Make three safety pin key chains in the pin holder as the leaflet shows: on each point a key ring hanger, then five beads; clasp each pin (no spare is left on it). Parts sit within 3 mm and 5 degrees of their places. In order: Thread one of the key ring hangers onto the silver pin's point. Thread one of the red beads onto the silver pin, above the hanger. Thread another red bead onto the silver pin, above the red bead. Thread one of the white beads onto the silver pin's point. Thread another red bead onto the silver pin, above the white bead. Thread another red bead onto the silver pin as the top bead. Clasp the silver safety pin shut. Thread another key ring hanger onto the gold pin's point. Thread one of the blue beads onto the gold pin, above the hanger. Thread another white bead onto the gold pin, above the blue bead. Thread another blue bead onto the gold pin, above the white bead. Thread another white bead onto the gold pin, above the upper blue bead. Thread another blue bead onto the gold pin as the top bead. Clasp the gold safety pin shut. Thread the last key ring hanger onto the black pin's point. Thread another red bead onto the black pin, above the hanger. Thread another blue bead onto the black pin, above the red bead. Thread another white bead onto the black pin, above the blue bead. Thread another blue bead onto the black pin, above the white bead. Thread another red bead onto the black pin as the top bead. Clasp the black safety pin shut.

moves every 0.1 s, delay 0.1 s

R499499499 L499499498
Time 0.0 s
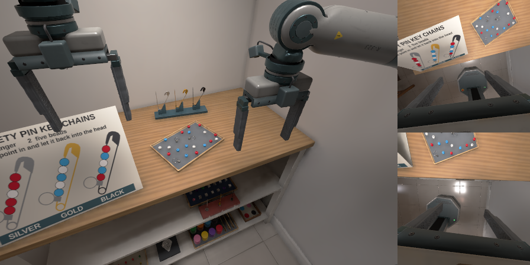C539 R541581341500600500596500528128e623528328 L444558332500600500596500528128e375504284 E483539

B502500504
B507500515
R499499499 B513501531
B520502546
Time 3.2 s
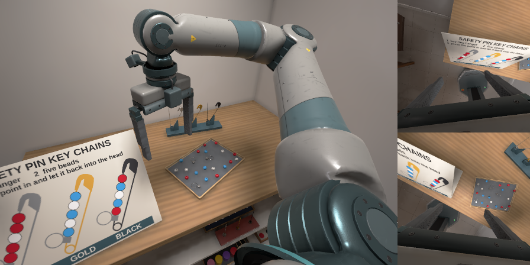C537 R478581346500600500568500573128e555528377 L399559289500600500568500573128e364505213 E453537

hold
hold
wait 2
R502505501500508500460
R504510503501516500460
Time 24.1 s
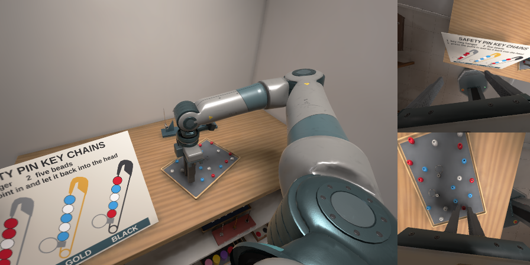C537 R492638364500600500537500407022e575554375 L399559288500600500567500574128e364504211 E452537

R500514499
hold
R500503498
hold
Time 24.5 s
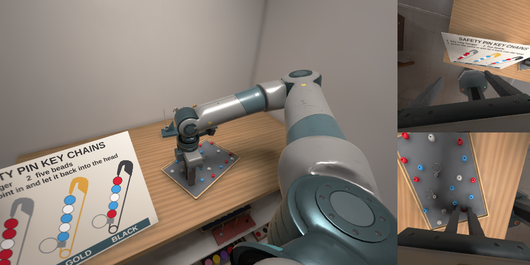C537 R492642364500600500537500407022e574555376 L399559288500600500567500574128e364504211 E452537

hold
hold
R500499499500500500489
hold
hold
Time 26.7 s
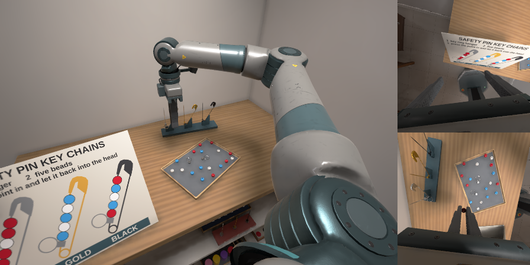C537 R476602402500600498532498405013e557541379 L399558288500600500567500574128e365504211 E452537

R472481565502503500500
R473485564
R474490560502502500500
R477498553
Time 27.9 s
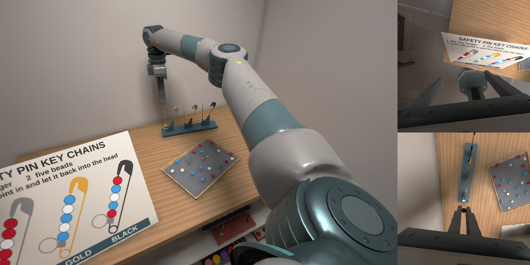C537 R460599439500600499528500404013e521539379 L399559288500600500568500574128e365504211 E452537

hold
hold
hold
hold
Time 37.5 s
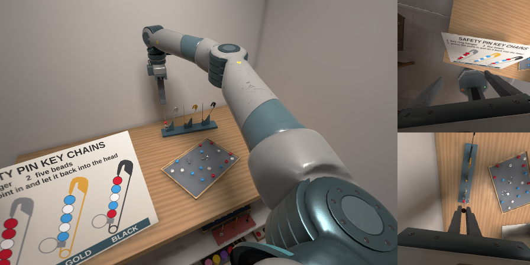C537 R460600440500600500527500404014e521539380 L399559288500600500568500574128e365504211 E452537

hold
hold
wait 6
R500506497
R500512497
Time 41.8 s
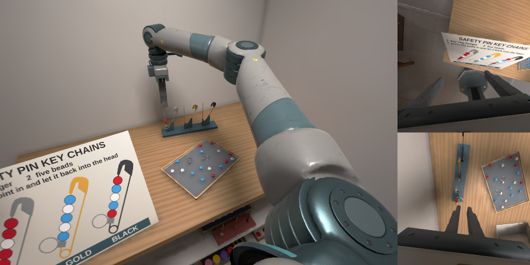C537 R465598427500600501527501404021e539538381 L399559288500600500567500574128e365504211 E452537

R525522433
R525525433e546511496
R525528434
R525531435
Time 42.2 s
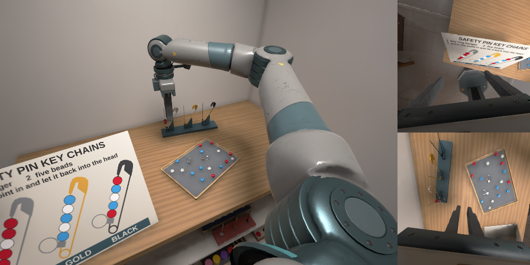C537 R471604409500600501527501404021e552541380 L399559288500600500567500574128e365504211 E452537

R524533436
R523537438
R521544444
R517549453
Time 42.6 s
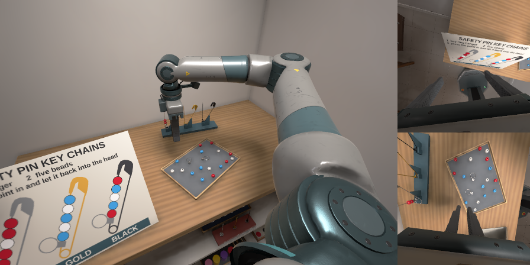C537 R479614389500600501527501404021e563545378 L399559288500600500567500574128e364504211 E452537

R512551466e507518499
R508546478e502515500
R504536488e498511501
R502525494e497508501
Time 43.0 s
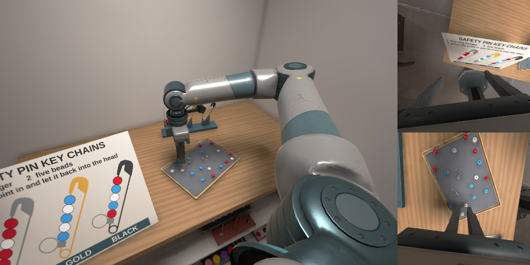C537 R484632377500600500527500404021e568552378 L399559288500600500567500574128e364504211 E452537

R501514497
R500507498
hold
hold
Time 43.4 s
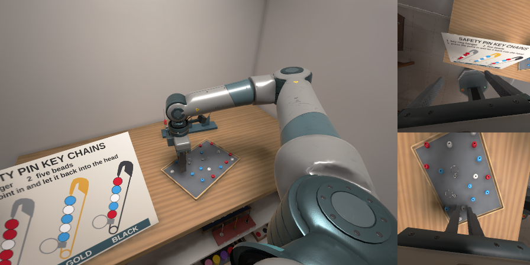C537 R484637376500600500527500404021e567554378 L399560288500600500567500574128e364505211 E452537

R500499499
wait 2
R500507499
R499514499
R500516499
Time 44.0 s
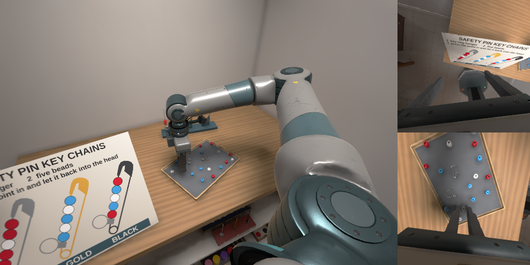C537 R484639376500600500527500404021e567555378 L399560288500600500567500574128e364505211 E452537

R500513499
R500507499
R500503499
hold
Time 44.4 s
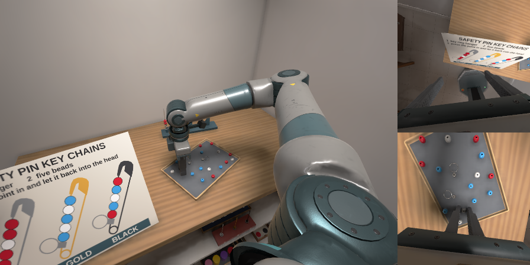C537 R484643376500600500527500404021e567556378 L399560288500600500567500574128e364505211 E452537

hold
R500499499500499500491
hold
hold
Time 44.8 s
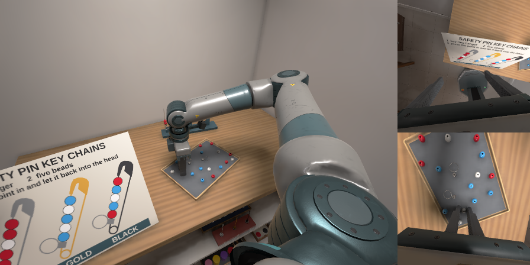C537 R484643376500600500528500404014e567556378 L399560288500600500567500574128e364505211 E452537

hold
R501497499
R501490499501500500497
R500479499
R499463501
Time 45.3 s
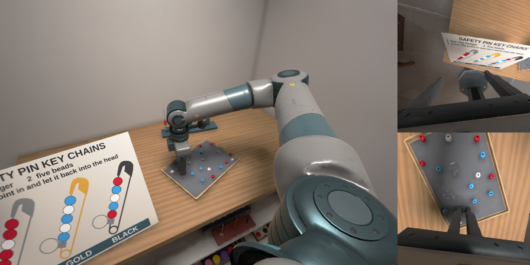C537 R484643376500600500528500404014e567556378 L399560288500600500567500574128e364505211 E452537

R497449504
R494440512e498478500
R491438522e493476501
R486442534
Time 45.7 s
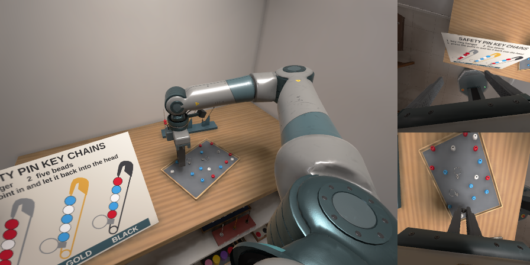C537 R483629378500600501528501404014e568552378 L399560288500600500567500574128e364505211 E452537

R482448545
R479456552
R478461557
R478465559
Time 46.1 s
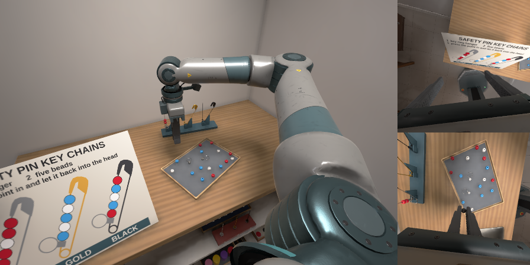C537 R478611391500600500528500404014e562544379 L399559288500600500567500574128e364504211 E452537

R477468561
R476471562e454487504
R475473562e447486503
R475477564e441487501
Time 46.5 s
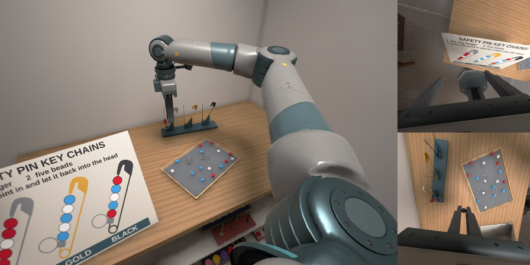C537 R470600413500600499528499404014e546539380 L399559288500600500567500574128e365504211 E452537

R475482563e435487498
R478491558e433490496
R481500549e437496494
R488509534
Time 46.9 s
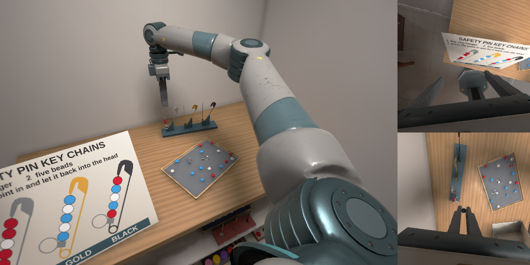C537 R463595430500600498528498404014e532536380 L399559288500600500567500574128e365504211 E452537

R494513520
R498513509
R500508503
R500504500
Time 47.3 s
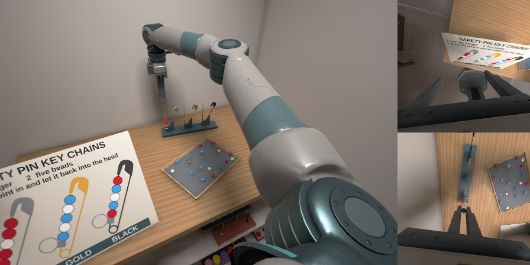C537 R460598439500600499528499404014e521537379 L399559288500600500567500574128e365504211 E452537

hold
hold
hold
hold
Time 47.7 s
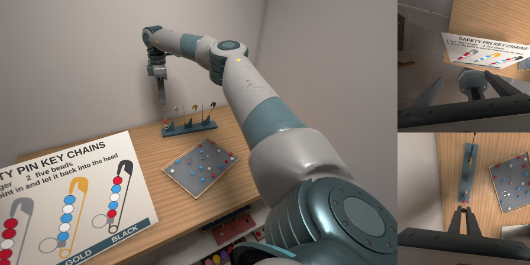C537 R460600440500600500528500404014e521537379 L399559288500600500568500574128e365504211 E452537

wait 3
R500505497
R500512497
R500516497
R500515498
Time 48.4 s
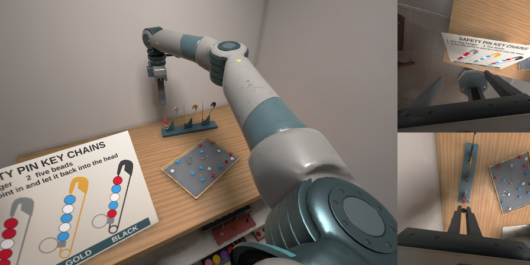C537 R460601440500600500528500404014e521538379 L399559288500600500567500574128e365504211 E452537

R500513498
R501514498
R501519498
R500526498
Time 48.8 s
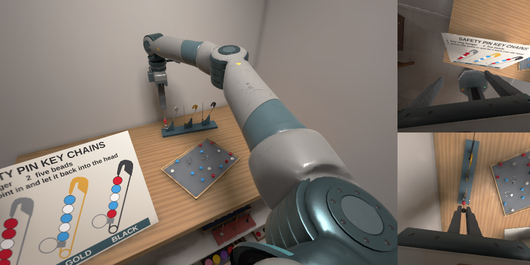C537 R460606439500600500528500404014e522541380 L399559288500600500567500574128e365504211 E452537

R500530498
R500531498
R500526498
R500518498
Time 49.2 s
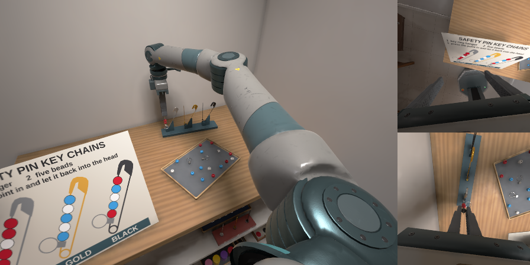C537 R460616439500600500528500404014e522545380 L399559288500600500567500574128e365504211 E452537

hold
hold
hold
hold
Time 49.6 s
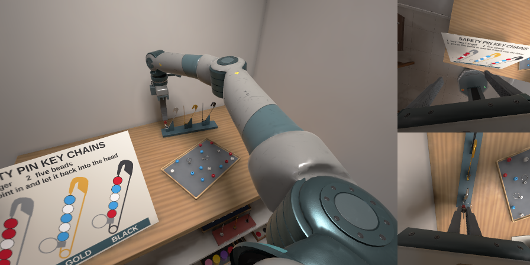C537 R460621439500600500528500404014e522547381 L399559288500600500567500574128e365504211 E452537

R501499498500500500507
hold
hold
R500498499
R500493499
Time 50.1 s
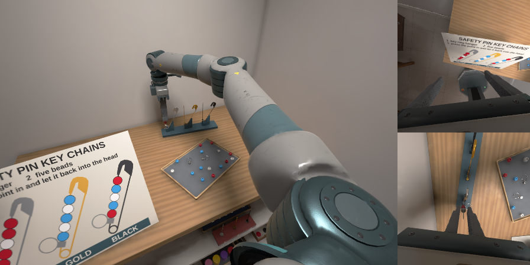C537 R460621439500600500528500404021e522548381 L399559288500600500567500574128e365504211 E452537

R500485498
R500475498
R500468498
R500464498
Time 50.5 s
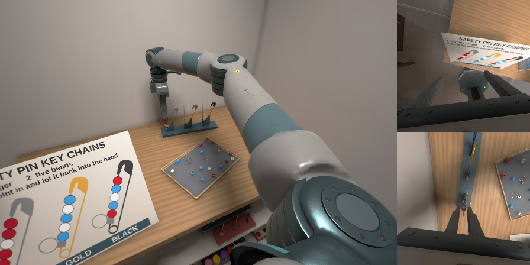C537 R460616439500600500528500404021e522546380 L399559288500600500567500574128e365504211 E452537

R500463498
R503461496500503500500
R508459493500508500500
R520466487500514500500
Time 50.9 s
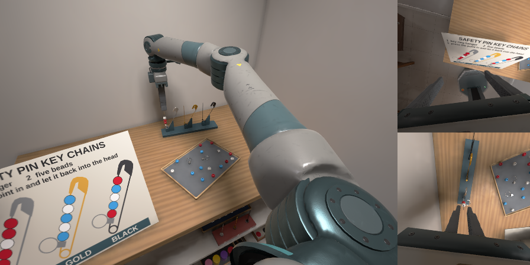C537 R460605439500600500527500404021e522541380 L399559288500600500567500574128e365504211 E452537

R536482478500518500500
R549501471500520500500e568499502
R555516466500521500500e574505500
R556525465499523500500
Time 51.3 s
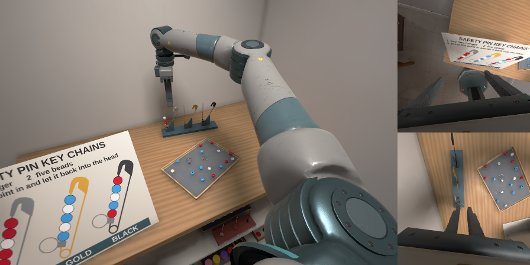C537 R471600433500600501508501400021e536537381 L399559288500600500567500574128e365504211 E452537

R554530465499524500500
R553534466499524500500
R551537467499524500500
R548542470499524500500
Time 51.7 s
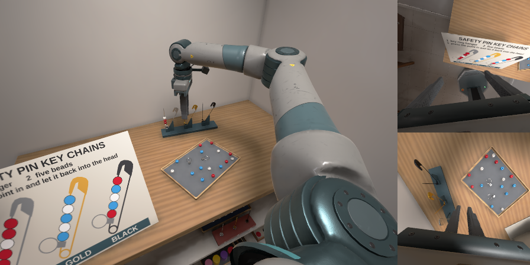C537 R488610423500600501482501402021e559541379 L399559288500600500567500574128e364504211 E452537

R543547473499524500500
R534550478499523500500
R524550484499522500500
R514544490499520500500e509512497
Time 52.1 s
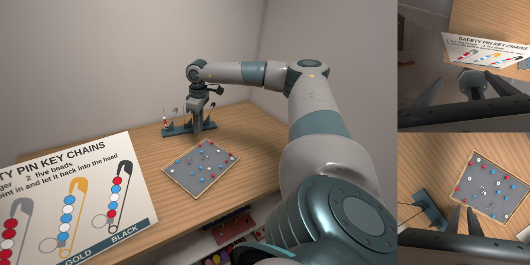C537 R501627414500600500455500411021e576549374 L399559288500600500567500574128e364504211 E452537

R507534495500519500500e501508500
R502522497500515501500e497502501
R501512498e498502501
R500505498
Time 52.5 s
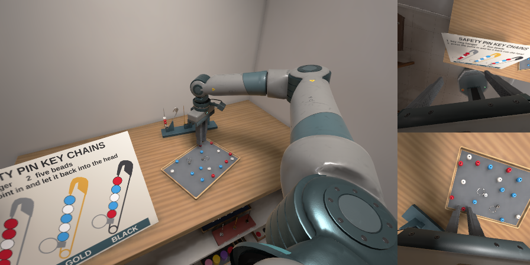C537 R503636413500600500440500420021e577551374 L399559288500600500567500574128e364504211 E452537

hold
R500500499
hold
hold
hold
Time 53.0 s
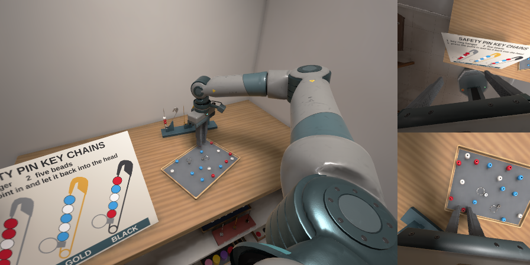C537 R503637413500600500439500421021e577551374 L399559288500600500567500574128e364504211 E452537

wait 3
R500506499
R500513499
R500515498
R500512499
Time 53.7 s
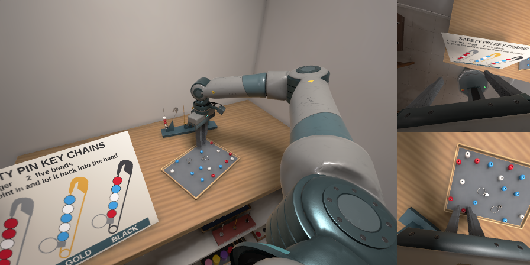C537 R503640413500600500439500421021e577552374 L399559288500600500567500574128e364504211 E452537

R500507499
R500503499
hold
hold
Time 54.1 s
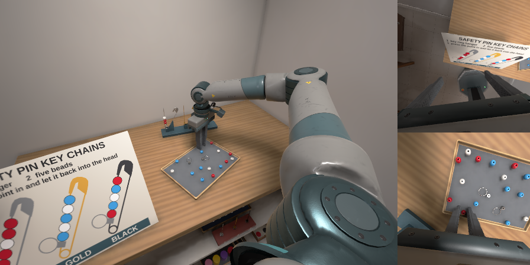C537 R503642413500600500439500421021e576553374 L399559288500600500567500574128e364504211 E452537

R500498498500501500490
hold
hold
hold
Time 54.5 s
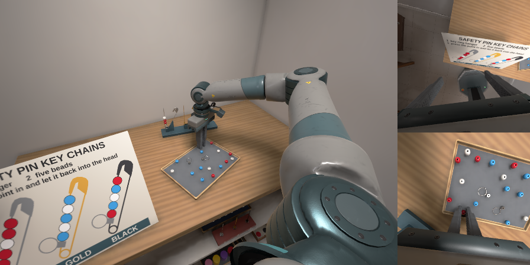C537 R503642413500600500438500421014e576553375 L399559288500600500567500574128e364504211 E452537

R500497499501499500500
R500490499501496500500
R500479499500492500500
R498463500500489500500
R496450502500485500500
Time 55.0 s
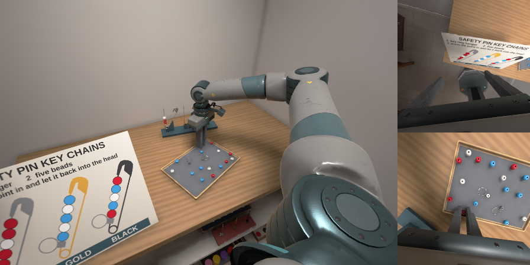C537 R503639413500600500442500418014e577552374 L399559288500600500567500574128e364504211 E452537

R490441505500483499500
R483439509500481499500e481481506
R473443515500479499500e467478510
R465448520500478500500e457476512
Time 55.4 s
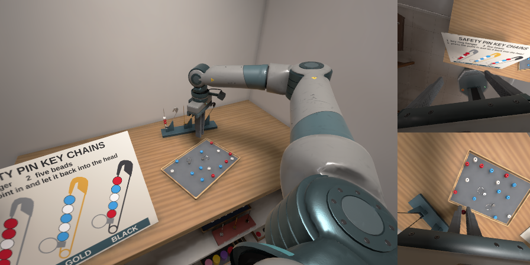C537 R500622416500600500458500409014e573547375 L399559288500600500567500574128e364504211 E452537

R459454524500476500500e448478513
R455458526500476500500
R453461528501476500500
R452464528501477500500
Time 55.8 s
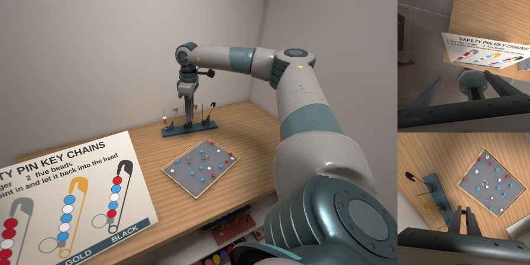C537 R487607424500600499483499401014e557540379 L399559288500600500567500574128e364504211 E452537

R450468530501477500500
R449473530501478500500
R451483528501480500500
R457493525501482500500
